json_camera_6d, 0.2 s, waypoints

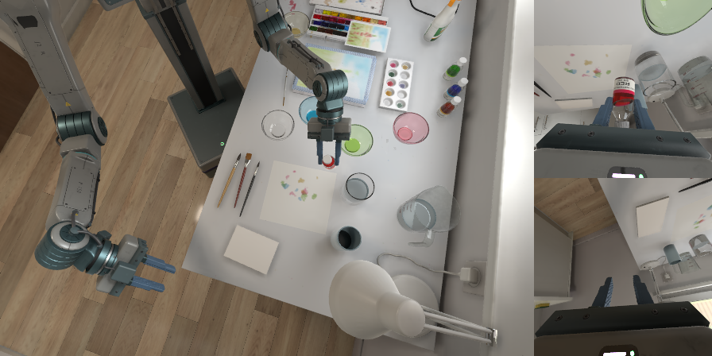R -234 227 610, 71 48 51, 51 -86 10, 36. L 179 -52 778, 10 86 51, 94 9 -34, 36. Camera 887, -6 -27 -96
{"right": {"position": [-0.234, 0.227, 0.610], "rotation": [-0.488, -0.186, 0.853, 0.508, -0.855, 0.104], "gripper": 0.036}, "left": {"position": [0.179, -0.052, 0.778], "rotation": [0.334, -0.509, 0.793, 0.937, 0.091, -0.336], "gripper": 0.036}}

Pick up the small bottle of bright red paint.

{"right": {"position": [-0.161, 0.213, 0.636], "rotation": [-0.507, -0.288, 0.813, 0.484, -0.875, -0.008], "gripper": 0.036}, "left": {"position": [0.166, -0.028, 0.779], "rotation": [0.432, -0.539, 0.723, 0.895, 0.163, -0.414], "gripper": 0.031}}
